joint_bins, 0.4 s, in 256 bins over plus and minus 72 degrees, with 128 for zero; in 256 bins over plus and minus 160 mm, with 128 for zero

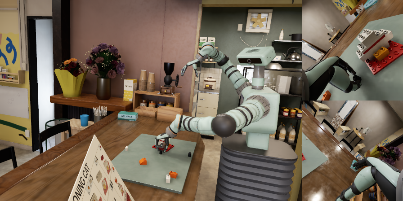R joints 131 65 -80 107 -115 106 -142, 420 -103 421, 0 0 -100, 100 0 0, 81, tips 13 -10 103, 18 89 104, 3 90 105. L joints 49 77 -60 115 63 -63 76, 482 292 34, 0 0 -100, -100 8 0, 10, tips 13 -23 104, 13 -55 104, 5 -36 62. Torso joints 311. Base. Camera 216 1400 526, 29 -94 -19, -95 -31 6

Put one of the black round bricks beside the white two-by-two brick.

128 128 128 128 128 128 128 255 128 128 128 128 128 128 128 128 128 128 128 128 128 128 129 128 41 128 126 128 127 131 127 128 128 128 128 128 128 128
